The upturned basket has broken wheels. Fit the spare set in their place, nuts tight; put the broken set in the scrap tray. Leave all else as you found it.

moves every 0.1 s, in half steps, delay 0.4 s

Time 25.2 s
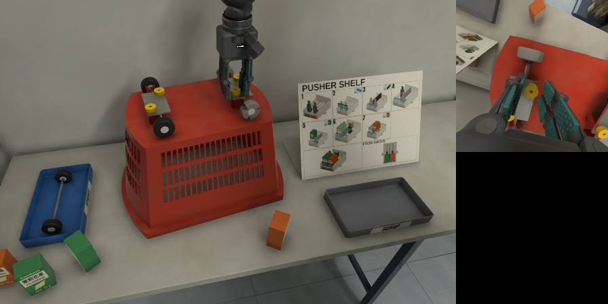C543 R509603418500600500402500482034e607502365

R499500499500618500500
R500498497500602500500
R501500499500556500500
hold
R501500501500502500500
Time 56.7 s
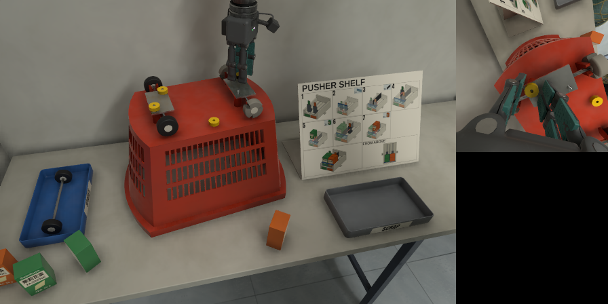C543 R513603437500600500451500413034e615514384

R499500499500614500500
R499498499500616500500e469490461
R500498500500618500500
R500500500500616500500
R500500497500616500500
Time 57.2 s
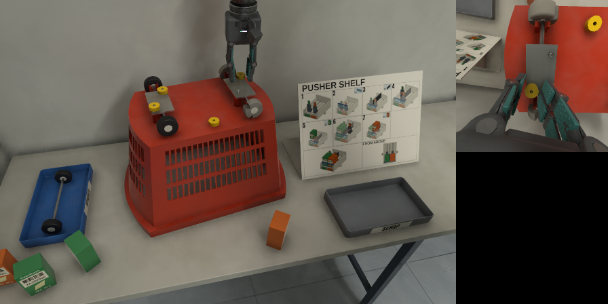C543 R513603437500600500400500503034e608509373

R500500497500616500500
R500500500500616500500e465506459
R500500500501608499500
R500500500501568499500
hold
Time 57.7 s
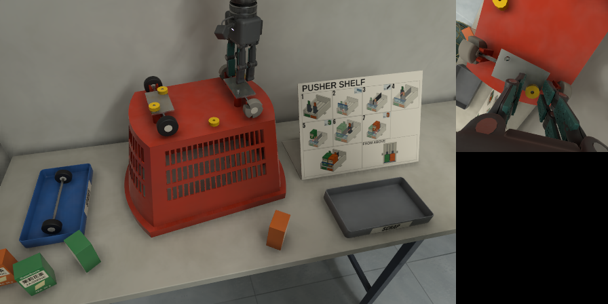C543 R513603437500600499460501592034e598508362

hold
hold
R499500499500500500500
hold
R501500499
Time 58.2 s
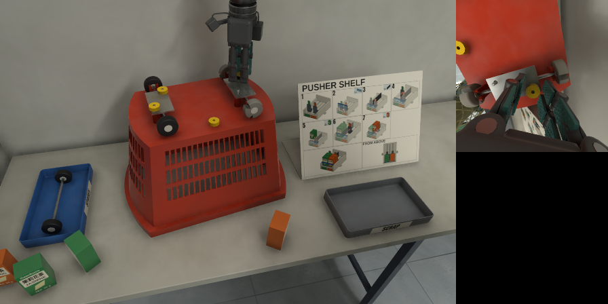C543 R513603437500600500522500598034e591509354

R504502504
R504502504500500500483
hold
hold
hold
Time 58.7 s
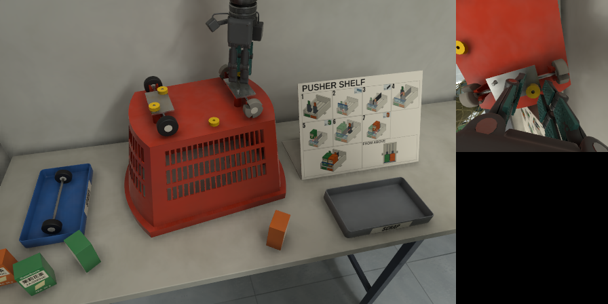C543 R513603437500600500522500598035e591509354

R500498500500474500500
R500498500500428500494e527492529
R500498500500396500500
R500498500500388500500
R500498500500388500500
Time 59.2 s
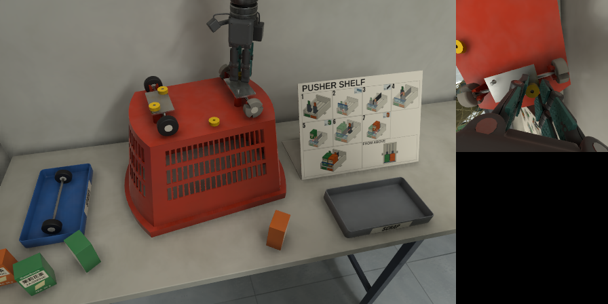C543 R514603438500600500520500598022e591509354

R501498499500386500500e542500545
R501498499500386500500
R501498499500388500500
R501498499500386500500
R501498499499386499500
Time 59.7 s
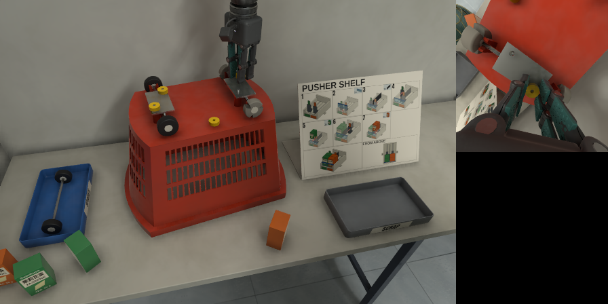C543 R514604438500600500429500570022e599508363

R501498499499386499500e534516545
R501498499500388500500
R503498500500388500500
R503498500500386497500
R503498500501388499500e527524538
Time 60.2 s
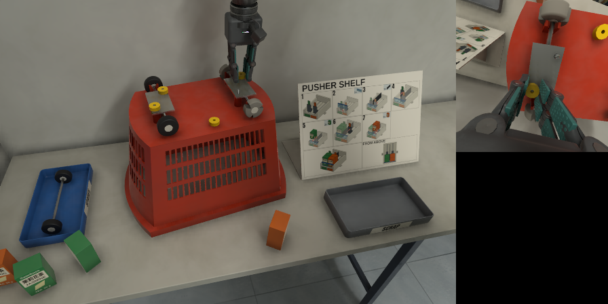C543 R513604438500600500405500469022e609510375

R503498500500390500500
R503498500500392500500
R500498500501392499500
R500498500501392499500e517526528
R500498500500392500500
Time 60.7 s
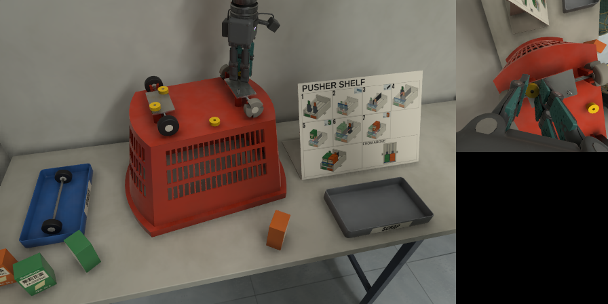C543 R513604438500600500483500402022e617515386

R501498499500392500500
R500498497500392500500e515524525
R500500497500392500500
R499502499500394500500
R499502499500402500500e512526519
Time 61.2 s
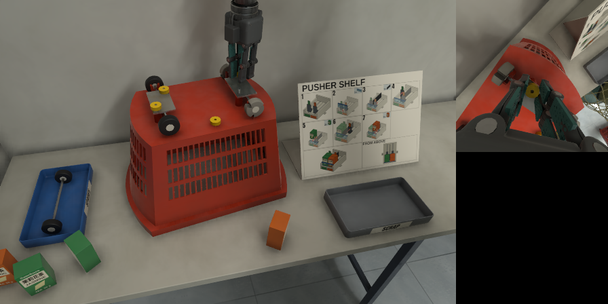C543 R514604438500600500576500435022e622522394

R499496499500436500500
R500492497
R500492497500496500500
hold
R499498499
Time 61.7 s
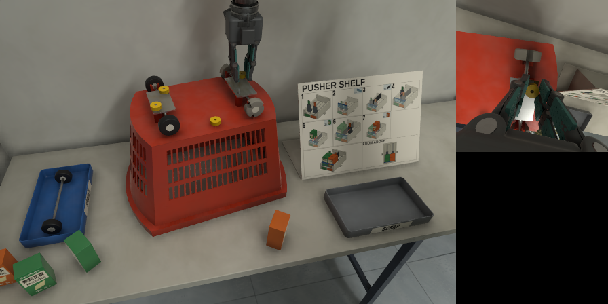C543 R514603438500600500597500525022e626528400

hold
hold
R493484498500516500500
R482470498500534500500
R449476492501554501500
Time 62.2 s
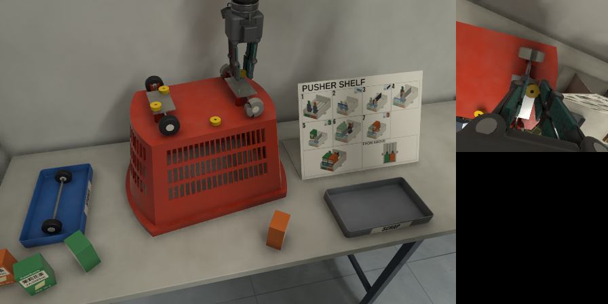C543 R514602438500600500595500530022e626528400

R417492487500572500500
R397504486500584500500e389540448
R397508489501588499500e388556443
R418526491501588501500
R442544494501586501500
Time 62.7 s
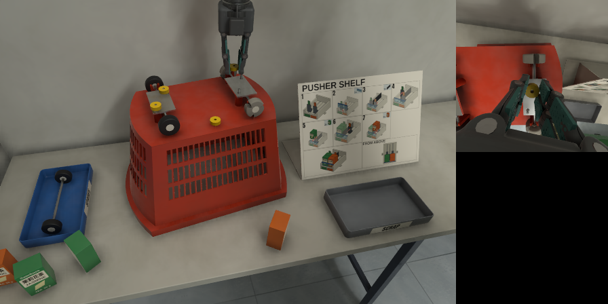C543 R506598437500600500600500498022e620527396

R470556497501570501500
R492558500501550501500
R503542500500528500500
R503524500500510500516
R499512499
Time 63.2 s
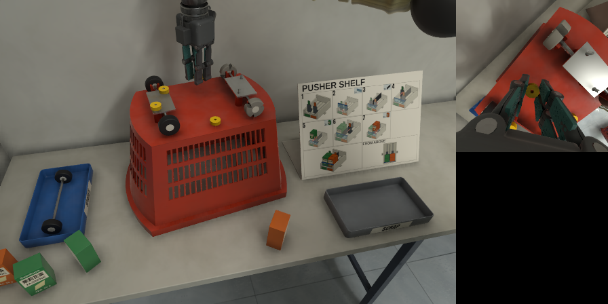C543 R484605435500600500567500426022e593541383

hold
hold
hold
hold
R500472500500484500500
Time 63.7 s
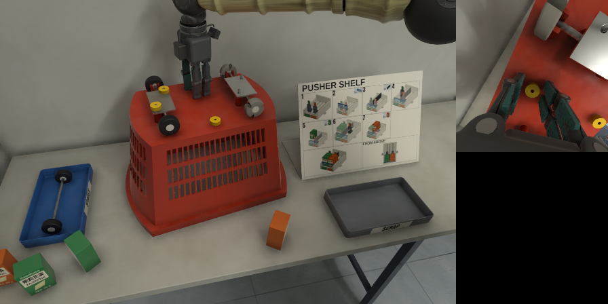C543 R484613435500600500553500415038e591544383

R503440500500464500532
R519416496500440500500
R537414490500420500500
R563442488500410500500e586436537
R584478485500404500500
R591496484500404500500
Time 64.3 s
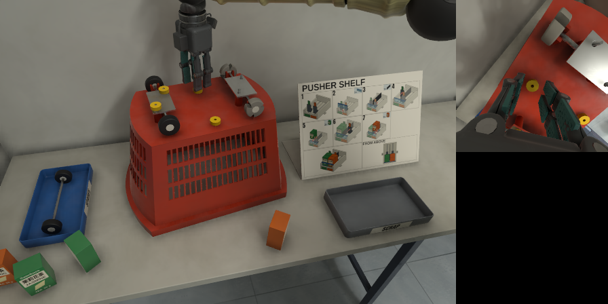C543 R484605435500600500568500427045e592542382

R587498482499412499500
R567498481499432499500e581484537
R544500489499454499500
R521504497499476499500
R506502497
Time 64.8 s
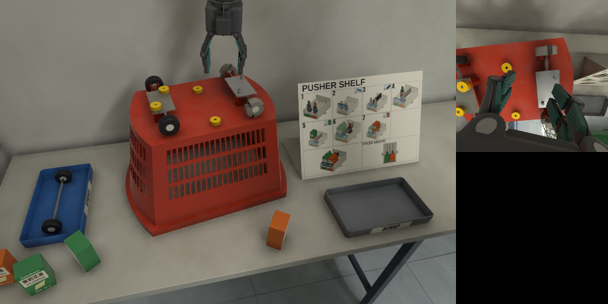C543 R504595431499600501600501505070e615526392

hold
hold
hold
hold
hold
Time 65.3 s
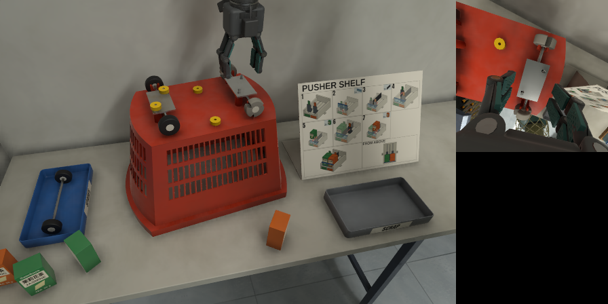C543 R513595429500600500594500535070e628523398

hold
R500526500500500500496
R500552503
R498554504
R499538501
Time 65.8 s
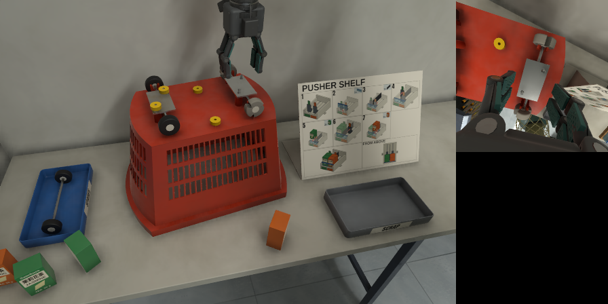C543 R513595429500600500594500535070e628523398

R500518497
hold
hold
R500498500500500500478
hold
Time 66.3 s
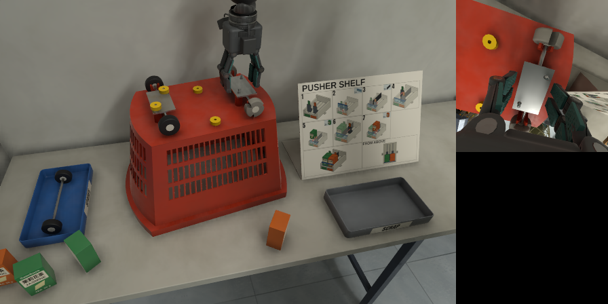C543 R513606430500600500594500535066e626527399

hold
hold
hold
hold
R499484499
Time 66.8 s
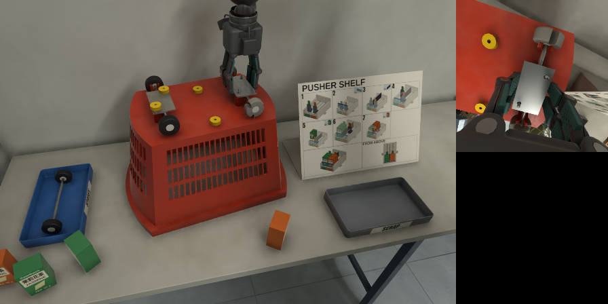C543 R513606429500600500594500535053e627527399

R497470497
R489464491
R471468483
R439482469e447512478
R415500456
R411522454
R424540459
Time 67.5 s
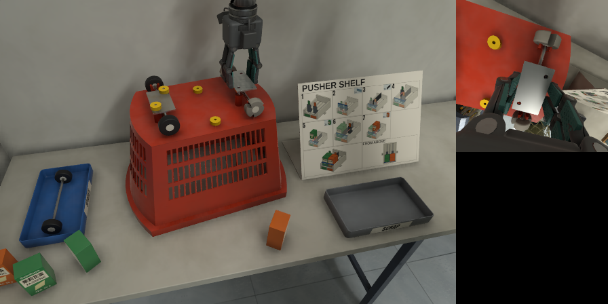C543 R512601429500600500594500535053e626525398

R457556477
R489562494
R501548501
R503528500500500503515
R500512497
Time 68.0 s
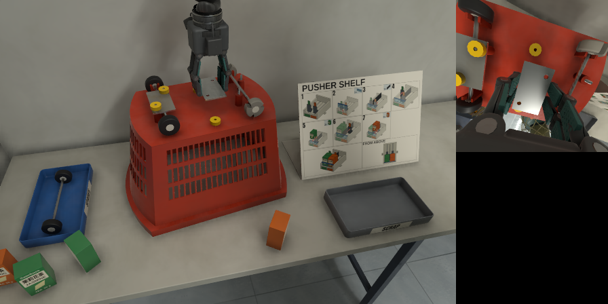C543 R492603419501600500594499535053e607531390

hold
hold
hold
hold
hold
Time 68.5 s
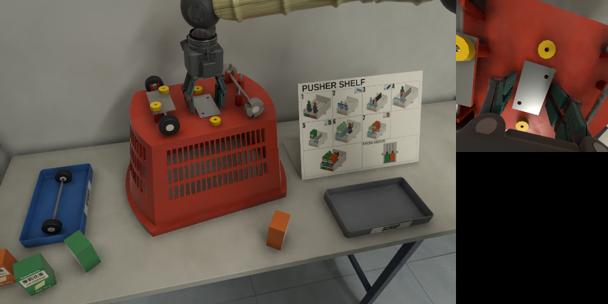C543 R490614418499600500594501535069e605535391

hold
hold
R500500503
hold
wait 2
R499472499501500501500e508492500
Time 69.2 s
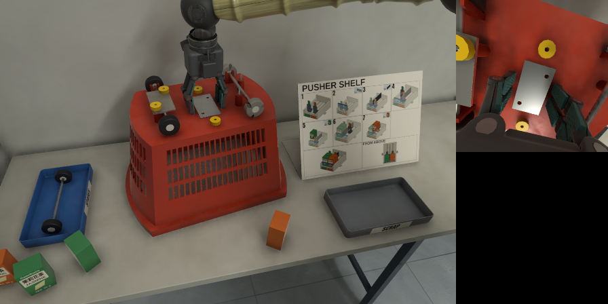C543 R490614418499600500594501535068e605535391

R500442500503502506500
R513414505506504516500
R528408512512506525484
R551432529517510536500
R571468541521514546500e657438543
R587486550523514555500e675446539
